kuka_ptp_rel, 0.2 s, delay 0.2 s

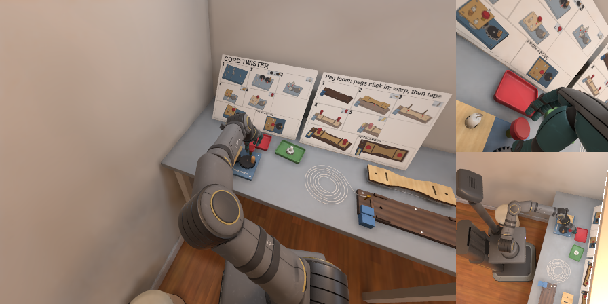R joints 100 -56 102 98 33 44 41, 526 136 60, -1 0 -100, 79 -61 0, 40, tips 12 13 104, 20 65 105, 5 66 105. Torso joints 469. Base. Head 7 50. Camera 16 170 617, 64 8 -76, 13 -99 0

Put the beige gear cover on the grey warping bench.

PTP_REL {A1 -3.01, A2 -1.07, A3 -1.75, A4 -1.65, A5 -0.78, A6 3.94, A7 3.79}
